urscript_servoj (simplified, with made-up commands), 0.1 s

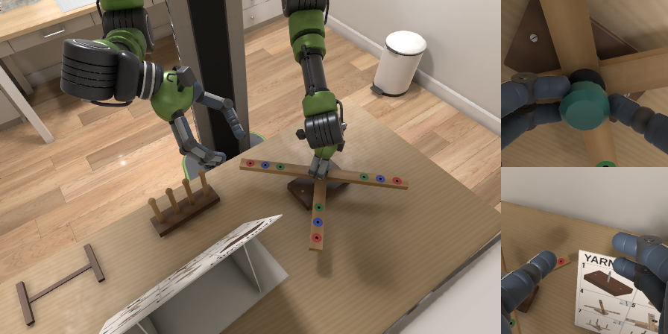R joints 10 21 98 68 -105 49, 662 -139 442, 64 51 -57, 62 -79 0, 47, tips 0 -33 146, 12 31 146, -12 32 147. L joints -14 30 40 -21 -103 -33, 545 147 92, 0 -1 -100, -67 74 0, 27, tips 0 24 129, 12 -19 130, -12 -21 130. Torso joints 816. Base. Camera 1039 -211 874, -58 17 -80, 33 94 -4
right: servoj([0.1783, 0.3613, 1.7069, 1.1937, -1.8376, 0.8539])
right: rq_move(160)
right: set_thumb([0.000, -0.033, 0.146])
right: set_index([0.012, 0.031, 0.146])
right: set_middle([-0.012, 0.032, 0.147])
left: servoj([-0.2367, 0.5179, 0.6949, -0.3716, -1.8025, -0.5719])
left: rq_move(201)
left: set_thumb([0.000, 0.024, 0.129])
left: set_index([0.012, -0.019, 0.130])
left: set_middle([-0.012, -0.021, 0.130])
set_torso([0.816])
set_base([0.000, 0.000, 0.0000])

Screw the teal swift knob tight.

right: servoj([0.1782, 0.3623, 1.7047, 1.1938, -1.8371, 0.8535])
right: set_thumb([0.000, -0.032, 0.146])
right: set_middle([-0.012, 0.032, 0.146])
left: servoj([-0.2237, 0.5443, 0.6502, -0.3152, -1.8172, -0.4799])
left: rq_move(231)
left: set_thumb([0.000, 0.012, 0.123])
left: set_index([0.012, -0.011, 0.126])
left: set_middle([-0.012, -0.012, 0.127])
set_base([0.000, 0.000, 0.0002])
